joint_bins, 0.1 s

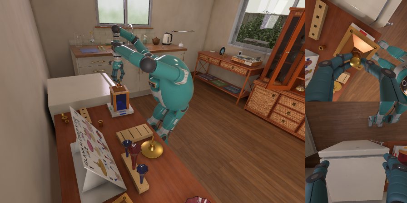R joints 101 119 -45 115 123 -111 -58, 324 -414 330, 0 0 -100, 0 100 0, 126, tips 0 -75 146, 12 74 147, -12 74 147. L joints 132 41 -76 90 -68 97 -75, 454 -8 266, -1 2 -100, -90 -43 -1, 17, tips 0 18 145, 12 -17 146, -12 -16 146. Torso joints 406. Base. Camera 818 1030 737, -47 -72 -51, -86 51 8

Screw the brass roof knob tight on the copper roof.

128 128 128 128 128 128 128 255 128 128 128 128 128 128 128 128 128 124 128 134 130 124 131 86 6 128 128 128 128 128 128 128 128 128 128 128 128 128
